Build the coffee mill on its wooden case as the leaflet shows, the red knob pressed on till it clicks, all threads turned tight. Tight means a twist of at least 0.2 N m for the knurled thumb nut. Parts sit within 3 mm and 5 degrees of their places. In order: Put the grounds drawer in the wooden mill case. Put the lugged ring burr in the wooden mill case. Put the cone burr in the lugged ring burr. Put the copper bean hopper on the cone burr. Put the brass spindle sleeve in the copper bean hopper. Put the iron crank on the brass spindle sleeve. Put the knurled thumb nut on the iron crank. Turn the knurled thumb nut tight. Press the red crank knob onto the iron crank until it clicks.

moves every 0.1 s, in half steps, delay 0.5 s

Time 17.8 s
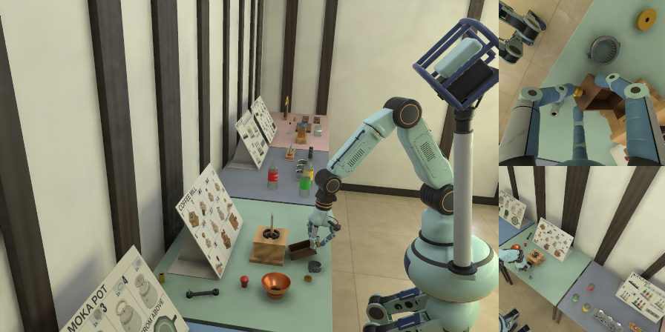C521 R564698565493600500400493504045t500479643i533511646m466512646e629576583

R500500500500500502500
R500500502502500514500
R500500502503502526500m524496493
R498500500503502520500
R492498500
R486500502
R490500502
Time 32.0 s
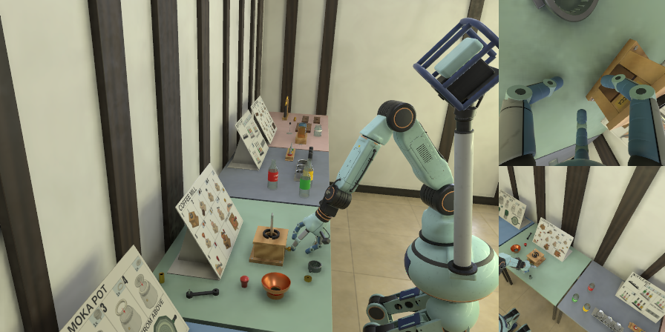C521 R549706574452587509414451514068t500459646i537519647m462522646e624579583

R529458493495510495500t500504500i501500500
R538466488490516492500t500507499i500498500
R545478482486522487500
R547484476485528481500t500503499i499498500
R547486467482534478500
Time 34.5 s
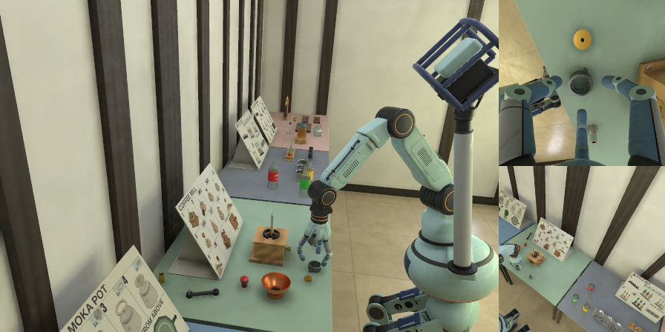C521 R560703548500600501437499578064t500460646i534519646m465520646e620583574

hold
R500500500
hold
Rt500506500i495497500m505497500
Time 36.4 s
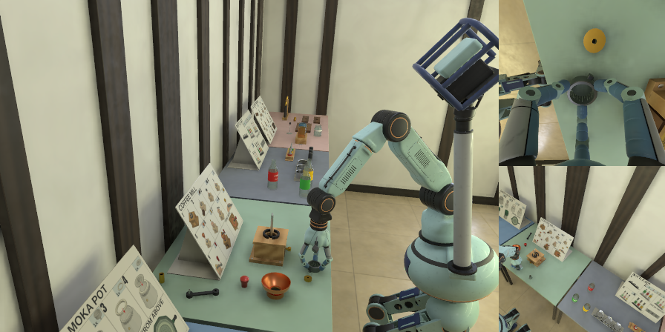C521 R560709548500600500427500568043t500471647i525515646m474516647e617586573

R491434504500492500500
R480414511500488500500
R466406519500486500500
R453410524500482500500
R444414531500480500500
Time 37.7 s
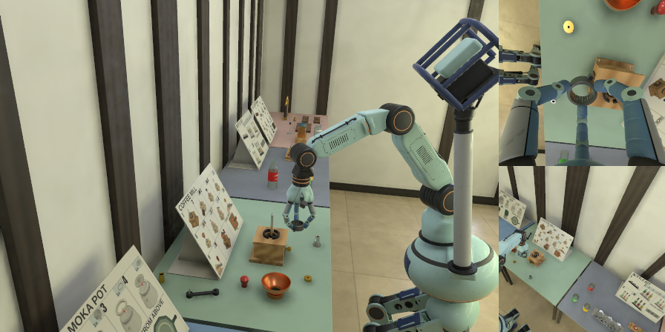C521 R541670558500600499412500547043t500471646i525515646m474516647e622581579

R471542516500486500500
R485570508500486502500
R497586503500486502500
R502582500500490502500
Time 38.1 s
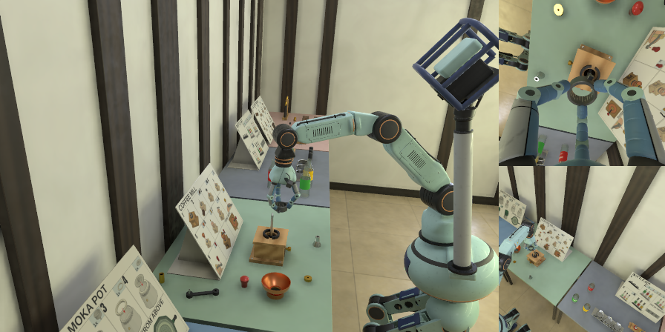C521 R525657567500600500405500531043t500471646i525515646m474515647e611592580

R502566500500494500500
R500544500500496500500
R500526500
hold
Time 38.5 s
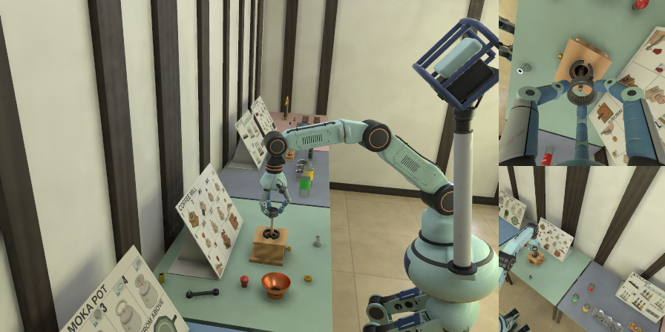C521 R521671570500600500402500520043t500471646i525515646m474515646e606597581

R500502500
hold
hold
hold
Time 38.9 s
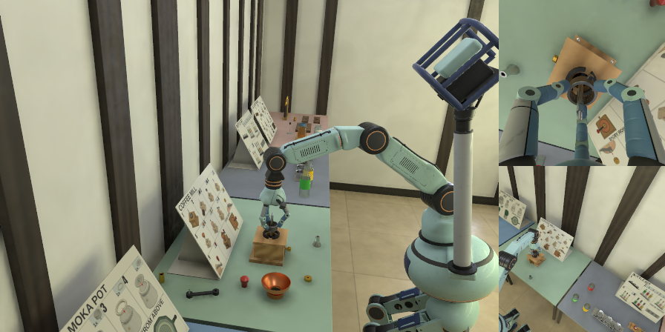C521 R521682570500600500401500517043t500471646i525515646m474515646e605599581

R502502500
R502506500
R500508500
R500510502500498500500
R500512502
R502510500
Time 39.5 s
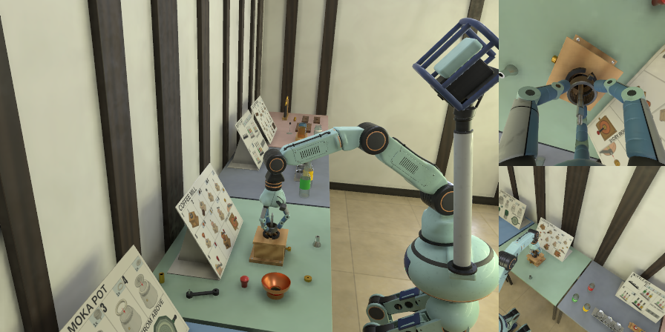C521 R521682570500600500401500517043t500471646i525515646m474515646e605599581

R500510500
R500510500
R500512500
R500510500
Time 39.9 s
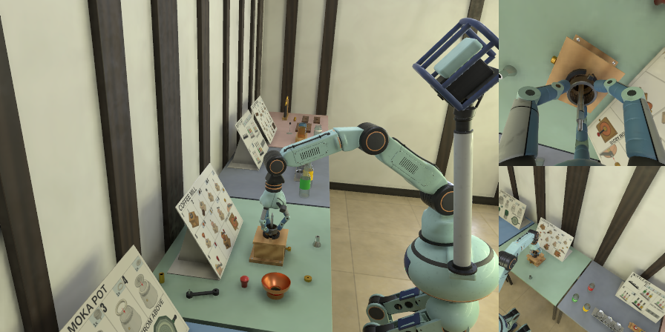C521 R521684570500600500401500516043t500471646i525515646m474515646e604600581

R500506500
Rt500514495i486491494
hold
hold
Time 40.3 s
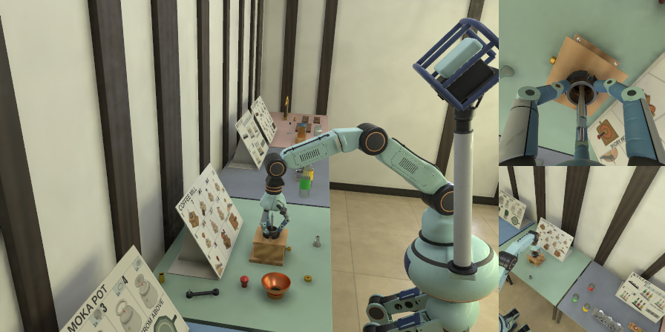C521 R521687570500600500401500516043t500471647i525514646m474515646e604600581

Rt500507498i493495498m509494497
Rt500501500i499500500m500500501
R500500500t500498500i502501500m498501500
Rt500496500i503502500m496502500
Rt500494500i505503500m494503500
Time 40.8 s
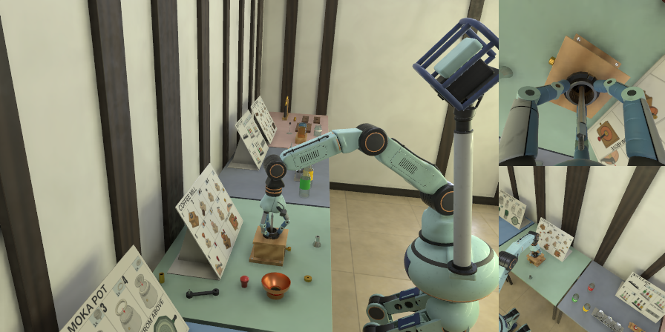C521 R521687570500600500401500516043t500471647i525514646m474515646e604600581

Rt500495500i505503500m494504500
hold
R500498500m499501500
R500482500
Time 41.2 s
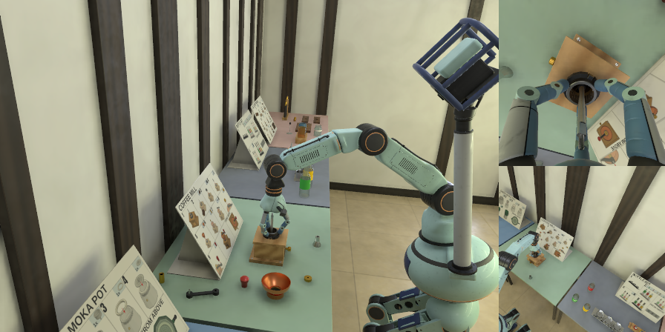C521 R521687570500600500401500516048t500468647i527516646m472516646e604600581

R500462500m501499500
R500434500
R500412500
R500402500
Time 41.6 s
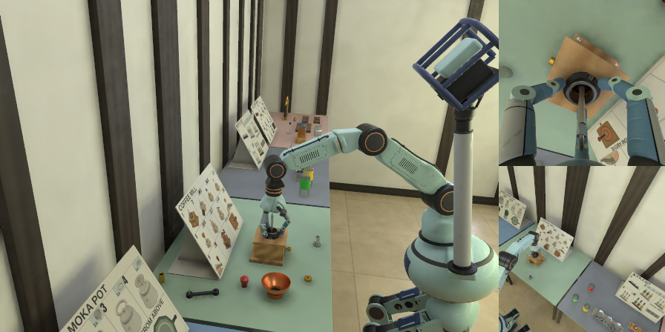C521 R521687570500600500401500516059t500463647i532518646m467519646e604600581

R504412501
R522436507500498500500
R545466515500496500500
R571502527500496500500
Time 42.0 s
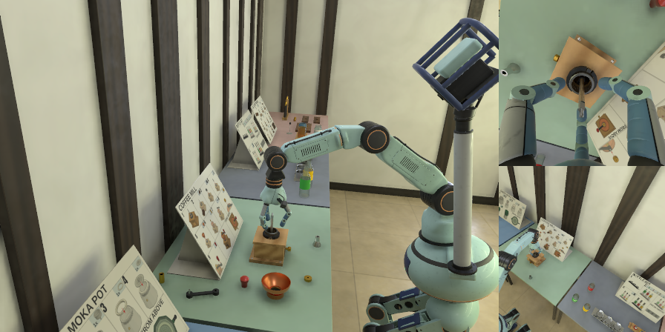C521 R521677570500600500401500516059t500463647i532519646m467519646e605598581

R589534533500494500500
R596554536500492498500
R596564537500492498500
R594572536500492498500
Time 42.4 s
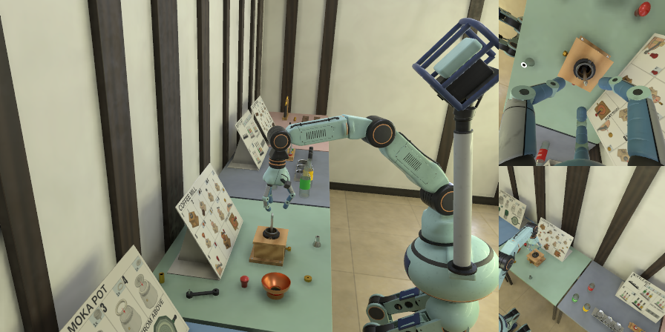C521 R526660571500600500401500515059t500463647i532519646m467518646e612590582

R591574535500494500500
R582572529500494500500
R572570525501494498500
R554564519501496498500
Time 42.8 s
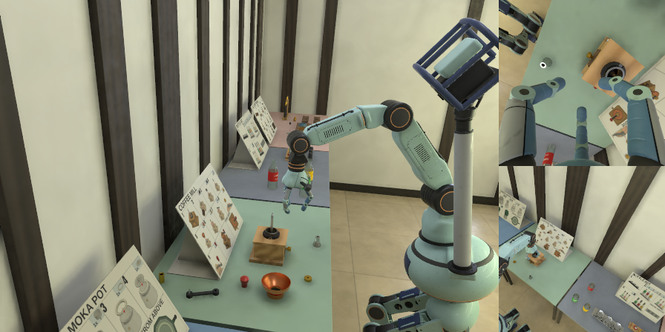C521 R546670579500600500400500510059t500463647i532519646m467518646e627577587

R534554514
R516538506
R505526503500498500500
R500512500
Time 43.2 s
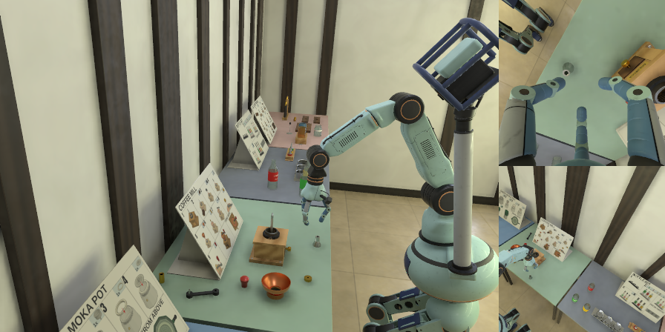C521 R564686586499600500400499505059t500463647i532519646m467518646e635573590

hold
R500500500
hold
hold
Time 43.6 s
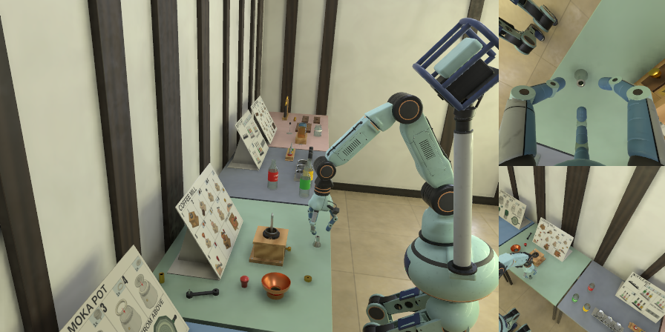C521 R569695587500600500400500504059t500463647i532519646m467518646e633574590

R502512500t500511500i490494500m510495500
R502526500500502500500t500504499i496498499m504498499
R500534500t500504500i497498500m503499500
R500536500t500505500i496498500m504498500
R500530500t500505500i497498500m503498500
R500520502t500504500i496498500m504498500
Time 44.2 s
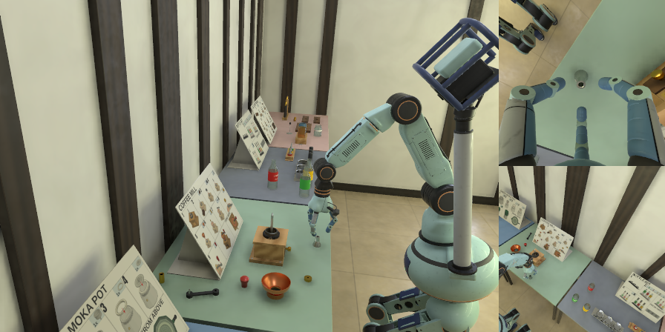C521 R569696587500600500400500503058t500463647i532518646m468518646e632574590

R500510500t500504499i496498499m504498499
Rt500509497i490494496m510494496
Rt500502499i498499499m502499499
Rt500497501i502501502m498501502
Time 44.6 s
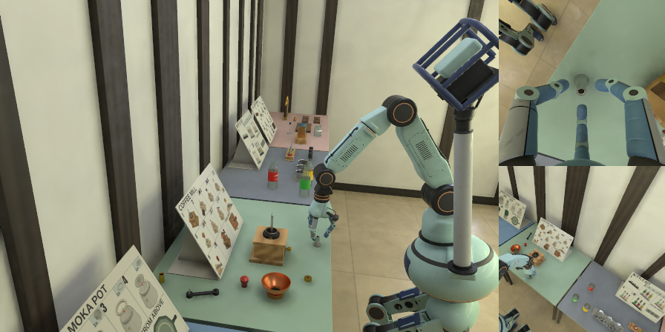C521 R569703587500600500400500504043t500472647i525515646m474515646e628577590

Rt500501502i501500503m500500503
Rt500502501
Rt500504500i496498500m504497500
Rt500505500i495497500m505497500
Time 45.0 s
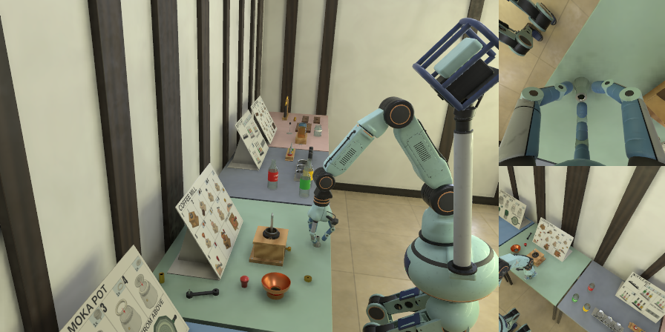C521 R569705587500600500400500504027t500479645i518511644m481511644e627578590

Rt500505500i495497500m505497500
Rt500505500i495497500m505497500
Rt500505500i495497500m505497500
Rt500500499i495497500m501500499
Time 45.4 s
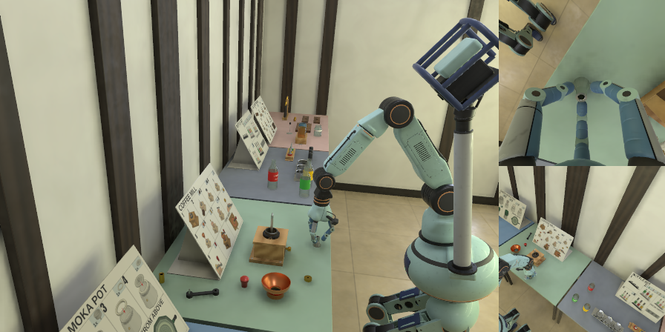C521 R569705587500600500400500504029t500479647i520511647m480512647e627578590

Rt500501499i498499499m503498498
R500500500t500506497i493496495m509494495
Rt500511496i489494493m514492493
hold
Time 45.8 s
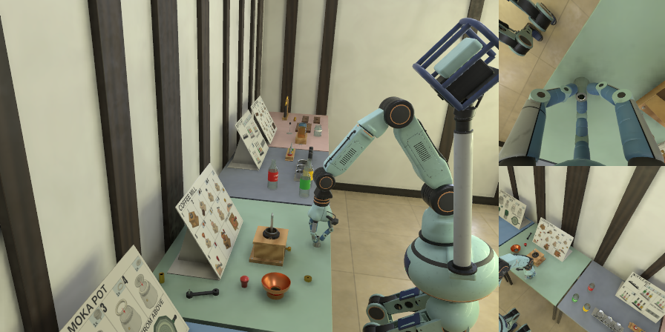C521 R569705587500600500400500504018t500484647i515508647m485509647e627578590

Rm513492493
hold
Rm512491493
hold
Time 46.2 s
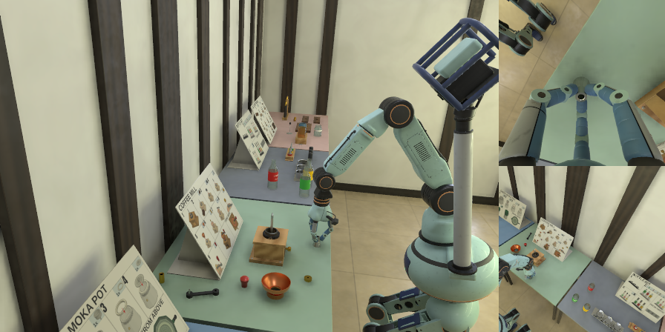C521 R569705587500600500400500504014t500485646i512506646m486508647e627578590

hold
R500482500
R498462500
R486436495500496500500
R473418490500494498500
R457412484500494498500t500511495i488494494m514490492
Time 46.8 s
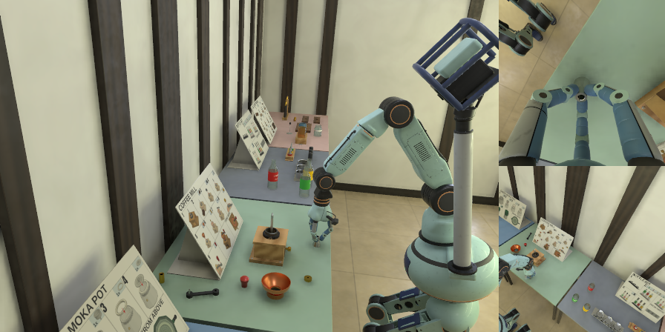C521 R569705587500600500400500504013t500486647i512506646m487508647e627578590

R443416477500494500500t500512494i486493492m515489491
R430422475500492500500t500513493i485492491m517488489
R425430474500490500500
R422432470500490500500i486493492
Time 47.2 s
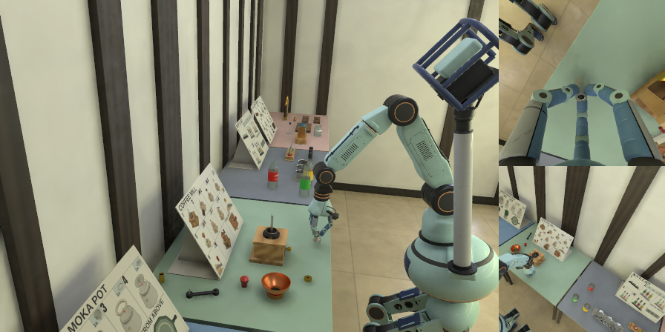C521 R567695587500600500400500502013t500486647i512506646m486508647e632574590

R420434471500492500500m517488490
R418438469500492500500
R416444470500492502500
R420452471500492502500
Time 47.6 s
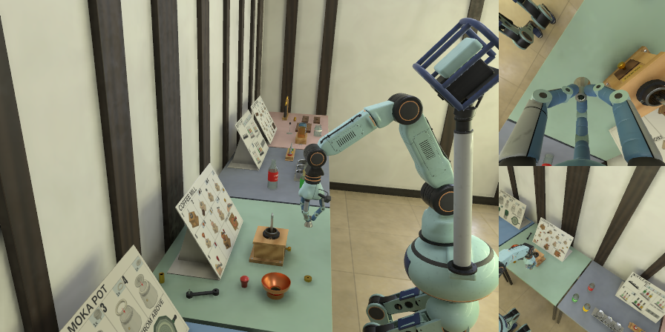C521 R554677582501600500400501497012t500486646i511506646m486508647e630576588

R430462475500494500500
R446478481
R462494487500498502500
R480508493
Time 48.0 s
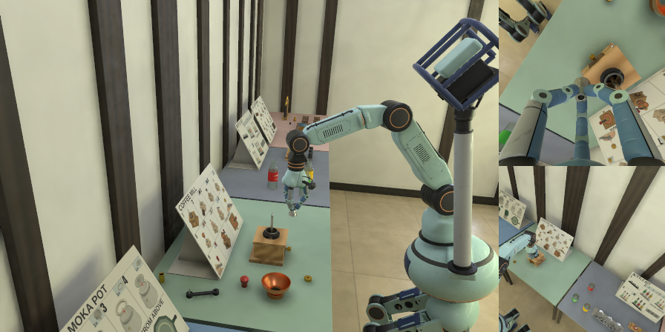C521 R539664576501600500400501491012t500486646i511506646m486508647e622581585

R493516498
R498512500
hold
hold
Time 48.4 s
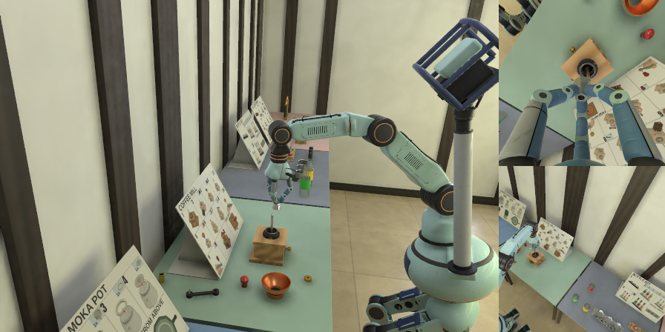C521 R524656571501600500401502487012t500486646i511507646m486508647e609593581

Rm517487489
hold
hold
R502502500
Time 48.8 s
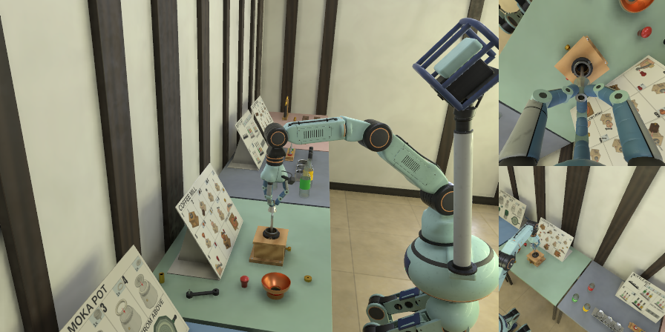C521 R521659570501600501401501486012t500486646i511507646m486508647e607596580

R501506498
R501508496
R501510498
R502510500
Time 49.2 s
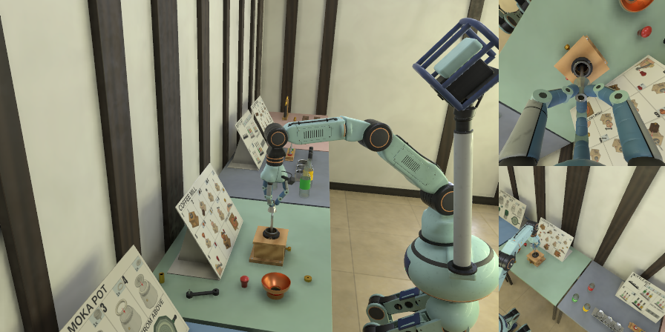C521 R521659570501600501401501486012t500486646i511507646m486508647e607596580

R500510500
R500510500
R500510500
R500508500
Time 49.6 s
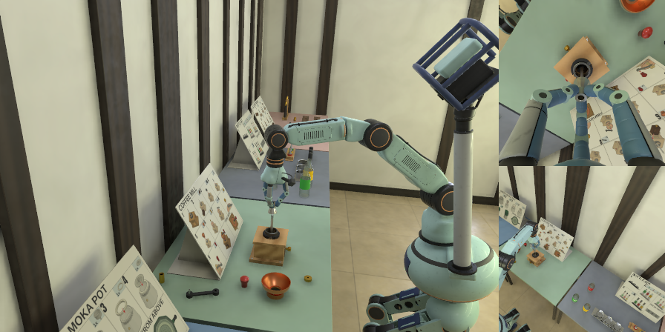C521 R521660569501600501401501486012t500486646i511507646m486508647e607596580

R500508500
R500508500t499513493i488493493
hold
R500500500
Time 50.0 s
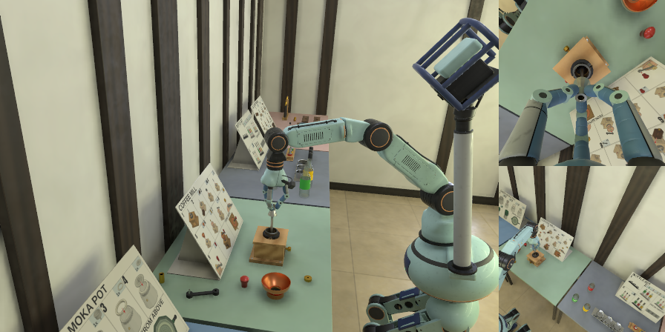C521 R521663569501600501401501486012t500486646i510507646m486508647e607596580

hold
hold
hold
hold
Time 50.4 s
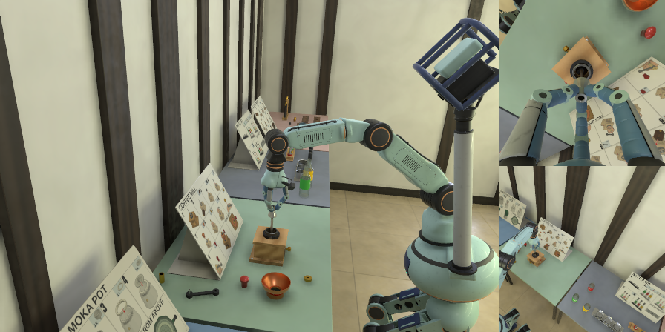C521 R521664569500600501401500486012t500486646i511507646m486508647e607596580

hold
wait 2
R498502500t499513494m518488489
Rt499513494i489493494
R498504500t499513494
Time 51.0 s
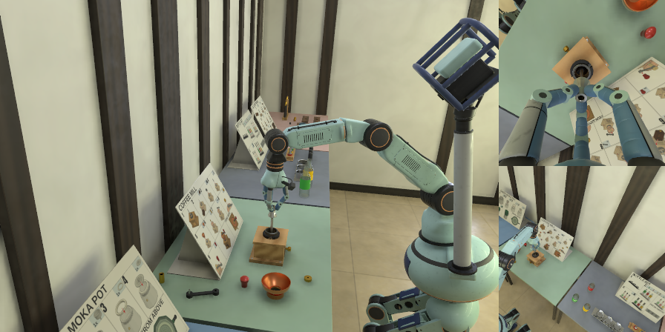C521 R521663569500600501401501486012t500486646i511507646m486508647e607596580

R500504500t499513493
R500504498t499513493
R500504498t499513493
R502502500t499513494
Rt499513494
R502504501t499513494
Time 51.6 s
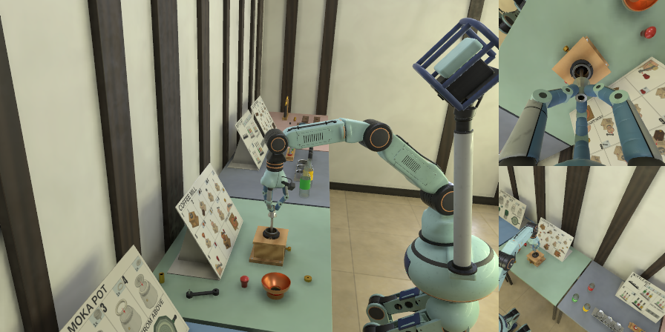C521 R521664569501600501401501486012t500486646i511506646m486508647e607596580

Rt499513493
R500504502t499513493
Rt499513493
R499502502t499513494
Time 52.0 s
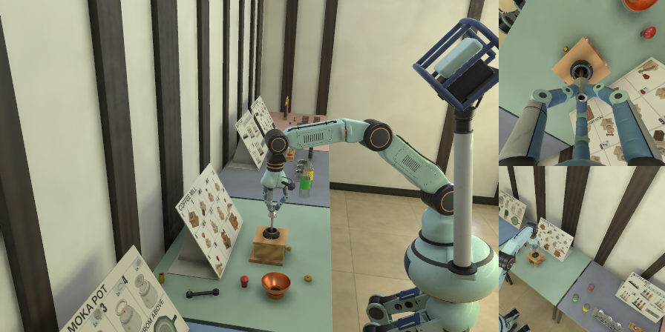C521 R522663569500600501401500486013t500486646i511506646m486508647e607596580

R499504502t499513494
R499504502t499513494m518487489
R498504500t498513493
Rt498513493
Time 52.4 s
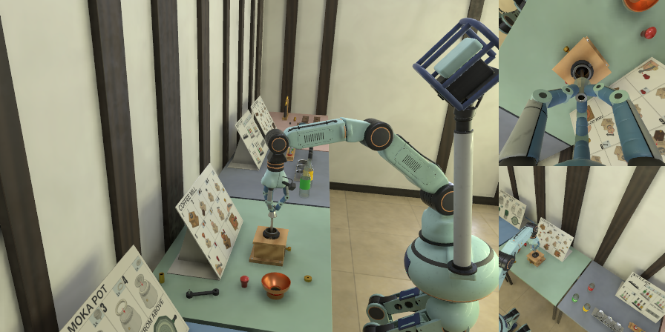C521 R522664569500600501401500486012t500486646i511506646m486508647e607596580

Rt498513493i489494494
R501498498t498513493
Rt498513493
Rt498513493
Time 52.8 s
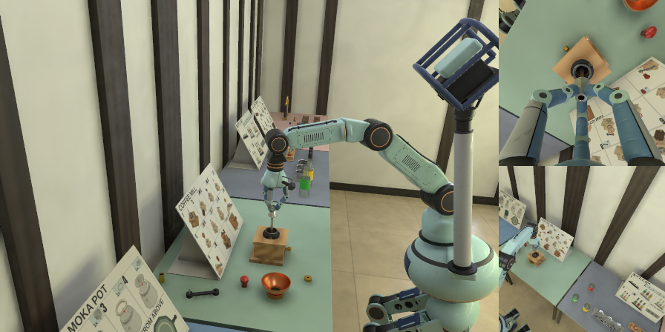C521 R522663570500600501401500486012t500486646i511506646m486508647e607596580

R500500500t498513493
Rt498513493
Rt498513493
R500508500t498513493
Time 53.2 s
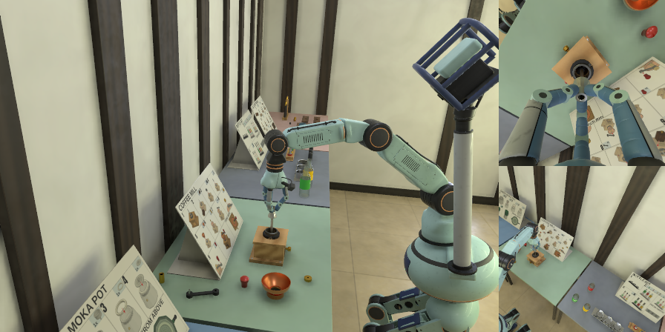C521 R521664569501600501401501486013t500486646i511506646m486508647e607596580

R500524500t498513493
R500544500t498513493
R500562500t498513493
R500566500t498513493
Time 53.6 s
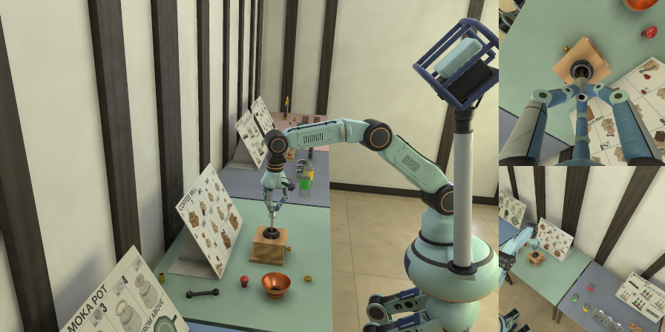C521 R521664569501600501401501486013t500486646i511506646m486508647e607596580

R500560500t498513493
R502546500t498513493
R502530500t498513493
R500514500t498513493
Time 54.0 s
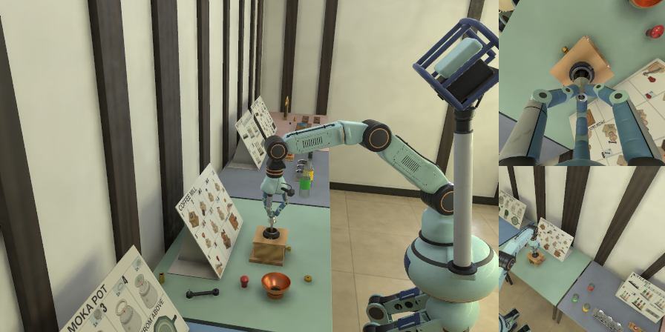C521 R521673569501600501401501486013t500486646i511507646m486508647e606597580

R500504500t498513493
Rt498513493
Rt498513493m517486488
Rt499512494i490494495m517487489
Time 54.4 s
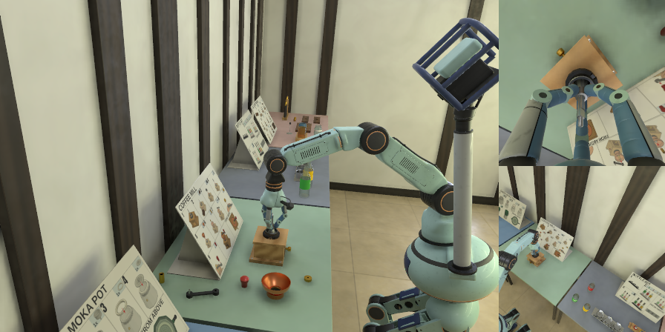C521 R521683569501600501401501486013t500486646i511507646m486508647e605599580

R500502498t499506497i495497497m508494495
Rt500499500i500500499m500501500
R500504500t500498500i502501500m498501500
Rt500496500i504502500m497502500
R500502500t500493500i508505501m494503500
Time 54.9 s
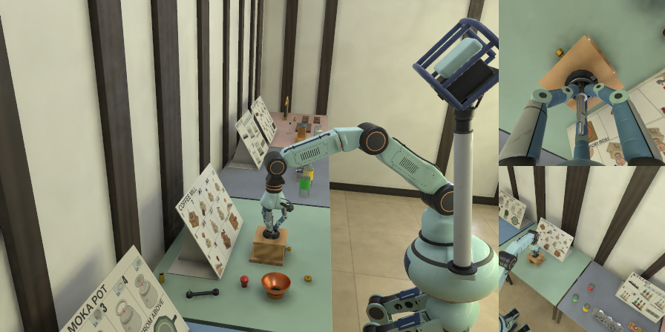C521 R521684569500600501401501486013t500486646i511507646m486508647e604600580

Ri507504500
Rm497502500
Ri502501500m499501500
R500488500t500488500i511506500m488507499
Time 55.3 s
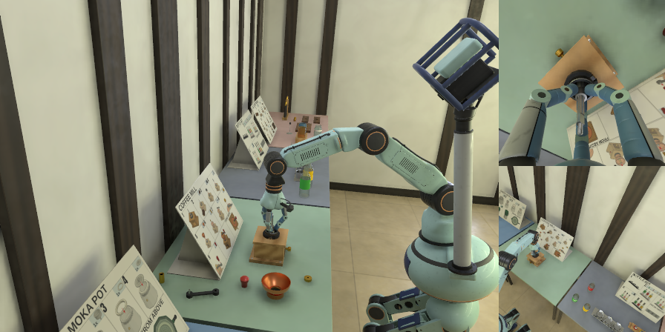C521 R521685569501600501401501486017t500484646i513507646m484509647e604600580

R500468500t500476500i520512500m475515498
R500438500t500467500i529517500m470518499
R500410500t500472500i526515500m475514500
R508400498500498500500
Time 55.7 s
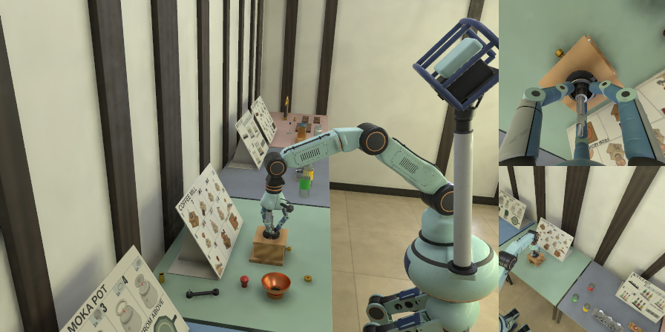C521 R521685569501600501401501486029t500477646i520511646m480511647e604600580

R520408497500496500500
R548436496500494500500m498501500
R587472492500492500500t500499500
R615502489500490500500
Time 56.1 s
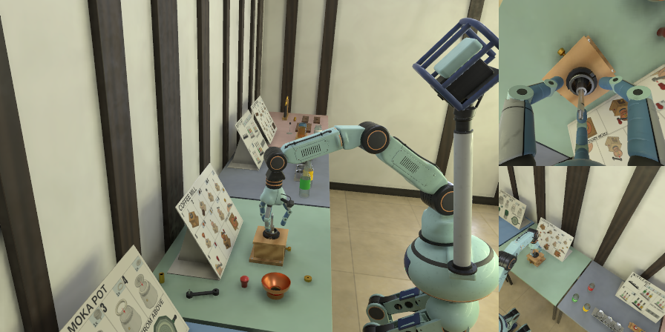C521 R521675569500600501401500486086t500449647i543525647m455526646e606597580

R625522489500488498500
R623536489500486498500
R613540490500488498500
R599536491500490498500
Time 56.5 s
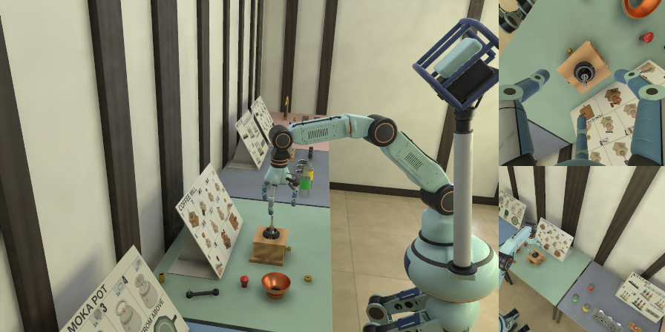C521 R529659569500600501402500483109t500438647i554531647m446531646e618585581

R579532492500494498500
R556524494500496498500
R536516497
R520508499
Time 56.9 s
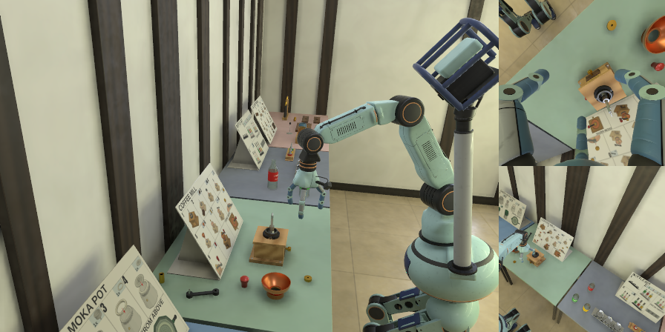C521 R552663566499600500403499475110t500437647i554531647m445531646e633573584

hold
hold
hold
B501501500
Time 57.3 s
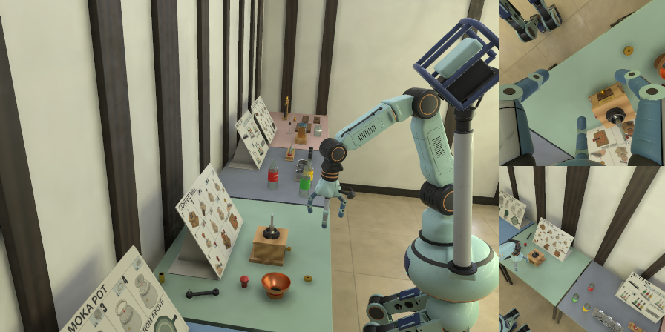C521 R570670565499600500405499469110t500437647i554531647m445531646e645568585

B503504500
B506508500
B509513500
B512517500
